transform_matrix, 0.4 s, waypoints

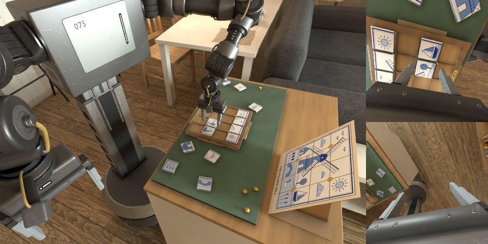R 498 -358 353, 0 0 -100, 0 -100 0, 110. L 398 240 64, 0 0 -100, -97 -26 0, 62. Base. Camera 788 -327 724, -51 51 -70, 75 66 -7
right matrix: 1.000 -0.001 0.001 0.498 -0.001 -1.000 0.000 -0.358 0.001 0.000 -1.000 0.353; gripper: 0.110
left matrix: 0.262 -0.965 0.001 0.398 -0.965 -0.262 -0.004 0.240 0.004 0.000 -1.000 0.064; gripper: 0.062
base: 0.000 0.000 0.000

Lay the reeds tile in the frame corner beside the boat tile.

right matrix: 1.000 -0.001 0.001 0.498 -0.001 -1.000 0.001 -0.359 0.001 -0.001 -1.000 0.353
left matrix: 0.299 -0.954 0.000 0.401 -0.954 -0.299 -0.002 0.074 0.002 0.000 -1.000 0.072
